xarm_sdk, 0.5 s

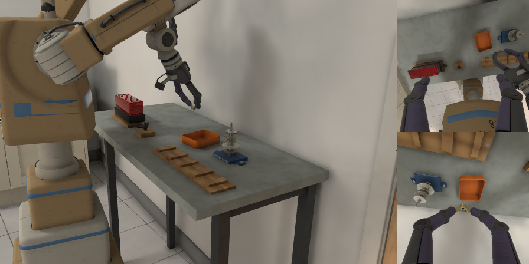R 424 -92 158, 48 12 -87, -25 97 0, 27, tips 0 -22 146, 0 22 146. L 401 82 345, 0 0 -100, 0 -100 0, 126, tips 0 75 146, 0 -74 147. Base. Camera -38 -1162 437, 39 87 -31, 91 -41 1
right.set_servo_cartesian([423.7, -91.9, 157.6, 179.8, 29.8, -165.8])
right.set_gripper_position(184)
right.move_thumb(0.0, -22.1, 145.5)
right.move_index(0.0, 21.8, 146.3)
left.set_servo_cartesian([400.9, 81.6, 345.3, -179.9, 0.1, 0.0])
left.set_gripper_position(850)
left.move_thumb(0.0, 74.5, 146.0)
left.move_index(0.0, -74.1, 146.5)
base.move(0.0, 0.0, 0.0)

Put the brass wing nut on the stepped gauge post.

right.set_servo_cartesian([484.6, -187.1, 160.7, 180.0, 29.7, -171.7])
right.set_gripper_position(83)
right.move_thumb(0.0, -14.1, 143.2)
right.move_index(0.0, 8.9, 142.2)
left.set_servo_cartesian([400.8, 80.8, 345.4, -179.9, 0.1, 0.0])
base.move(0.1, 0.0, 0.0)
